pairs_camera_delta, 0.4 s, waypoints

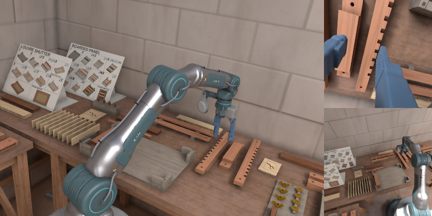R 248 117 1375, -11 91 41, -86 -29 42, 53. Base. Camera 761, 10 -90 -42

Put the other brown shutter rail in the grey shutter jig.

position x=+62 y=+36 z=+16 rotation rx=+0.1 ry=+0.2 rz=-0.4 | base forward=+0 left=+0 turn_left=+0.0
